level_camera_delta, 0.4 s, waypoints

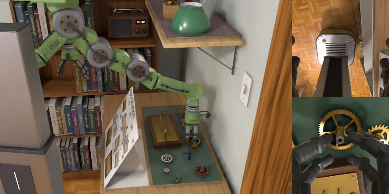R 219 933 1249, 0 100 0, -3 0 -100, 21, tips 18 -18 146, 18 18 147, -18 18 147, -18 -18 147. L -398 723 1520, 0 100 0, 99 0 -11, 126, tips 18 74 147, 18 -74 147, -18 -74 147, -18 74 147. Base. Camera 983, 0 50 87, 100 0 0

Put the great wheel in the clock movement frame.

R500500500500500500490t500505500i500495500m500495500r500505500 L500500500500500500500 B500500500
